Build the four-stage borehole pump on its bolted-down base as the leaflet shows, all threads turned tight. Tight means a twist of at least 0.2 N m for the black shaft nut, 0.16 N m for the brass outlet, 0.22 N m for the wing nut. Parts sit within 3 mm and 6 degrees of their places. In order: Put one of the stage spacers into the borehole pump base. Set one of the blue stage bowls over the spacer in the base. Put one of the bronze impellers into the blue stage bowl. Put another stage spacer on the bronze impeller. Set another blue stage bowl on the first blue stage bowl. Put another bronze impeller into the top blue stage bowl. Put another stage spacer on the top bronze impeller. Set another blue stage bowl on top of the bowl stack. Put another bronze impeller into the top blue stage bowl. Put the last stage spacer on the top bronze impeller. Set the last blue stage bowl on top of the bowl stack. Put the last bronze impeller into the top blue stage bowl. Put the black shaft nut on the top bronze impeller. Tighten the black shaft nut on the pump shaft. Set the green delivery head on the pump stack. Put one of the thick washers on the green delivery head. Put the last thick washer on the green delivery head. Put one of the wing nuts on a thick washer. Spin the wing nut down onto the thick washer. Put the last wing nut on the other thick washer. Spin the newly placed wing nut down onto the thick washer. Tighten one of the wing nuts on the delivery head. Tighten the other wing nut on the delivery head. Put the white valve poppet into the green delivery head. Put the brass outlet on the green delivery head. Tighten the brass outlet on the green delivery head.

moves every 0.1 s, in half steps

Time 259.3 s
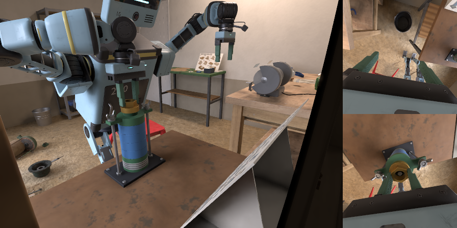C519 R463542400499600500427499432039e392494375 L562517496500600499432499427110e538469569

R500500496500526498500
R500500498500500500500
hold
hold
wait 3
R500500498500502500500
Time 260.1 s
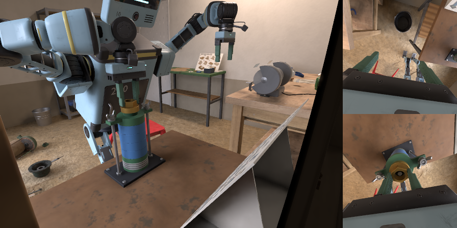C519 R463542400499600500424499435039e392494375 L562517496500600499432499427110e538469569

R500500498500506500500
R500500498500508500500
hold
hold
R500500498500500500510
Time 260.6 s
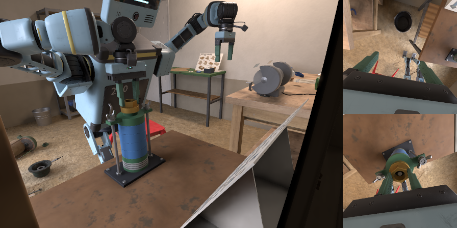C519 R463542400499600500422499438039e392494375 L562517496500600499432499427110e538469569

hold
hold
hold
R500498502
R500484502
R498466498
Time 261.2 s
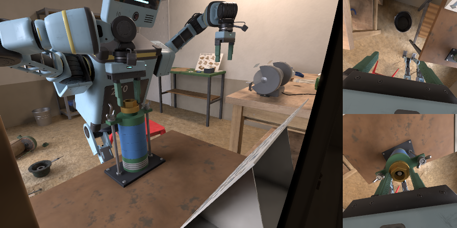C519 R463541400499600500422499438049e392493375 L562517496500600499432499427110e538469569

R491452487
R482444471
R468446444
R452456421e448504502
R448468415e444508502
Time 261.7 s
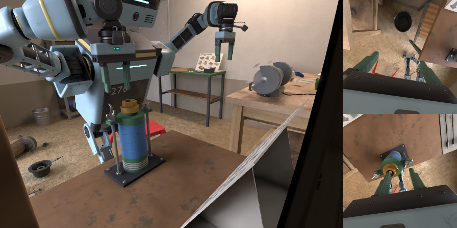C519 R457527389499600500422499438049e384492376 L562517496499600499432499427110e539469569

R455480425e456512501
R468490444e470512500
R482496467e484504501
R491498485
hold
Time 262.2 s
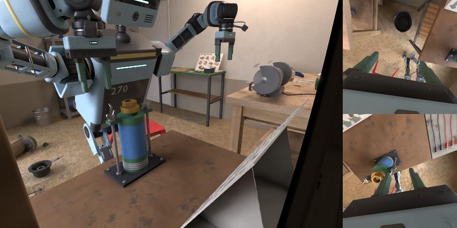C519 R449524376499600500422499438049e377493376 L562517496500600499432499427110e538469569

hold
hold
hold
hold
hold
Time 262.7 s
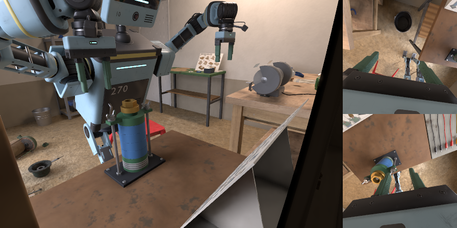C519 R449524376499600500422499438049e377493376 L562517496500600499432499427110e539469569

hold
hold
hold
hold
hold
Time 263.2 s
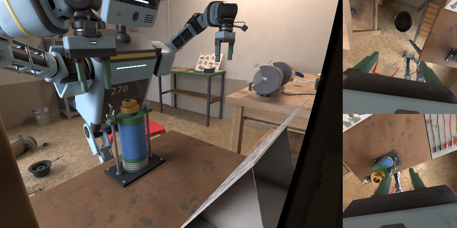C519 R449524376499600500422499438049e377493376 L562517496500600499432499427110e538469569

done
